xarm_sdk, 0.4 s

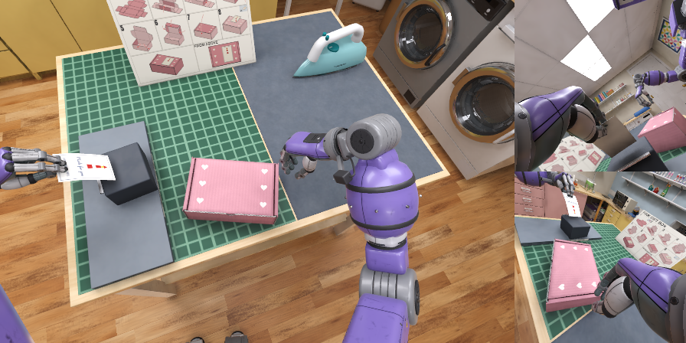R 483 -278 149, -13 5 -99, 71 70 -6, 10, tips 15 34 125, 21 59 125, 4 59 125, -13 60 122. L 529 236 176, 28 -82 -50, -16 48 -86, 0, tips 15 -41 124, 24 -53 125, 7 -52 125, -10 -42 56. Base. Camera 222 -121 719, 43 -11 -90, -13 -99 6
right.set_servo_cartesian([483.3, -277.6, 149.2, -176.7, -7.2, 134.5])
right.set_gripper_position(89)
right.move_thumb(14.8, 34.2, 124.6)
right.move_index(21.1, 59.4, 125.1)
right.move_middle(4.1, 59.1, 125.3)
right.move_ring(-12.7, 59.8, 121.8)
left.set_servo_cartesian([529.1, 235.6, 175.9, -120.2, -0.1, -161.3])
left.set_gripper_position(0)
left.move_thumb(15.4, -41.0, 123.6)
left.move_index(23.6, -52.8, 124.5)
left.move_middle(6.5, -52.1, 124.5)
left.move_ring(-10.1, -42.4, 56.3)
base.move(0.0, 0.0, 0.0)

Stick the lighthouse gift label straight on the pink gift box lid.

right.set_servo_cartesian([483.3, -277.5, 149.4, -176.7, -7.2, 134.5])
right.set_gripper_position(86)
right.move_index(21.1, 58.6, 125.5)
right.move_middle(4.1, 59.0, 125.4)
right.move_ring(-12.7, 59.7, 121.8)
left.set_servo_cartesian([529.1, 235.4, 175.7, -120.0, -0.1, -161.3])
left.move_thumb(16.3, -48.6, 121.0)
left.move_index(22.2, -49.6, 123.0)
left.move_middle(6.0, -47.3, 122.1)
left.move_ring(-10.1, -42.4, 56.2)
base.move(-0.4, 4.6, -0.9)
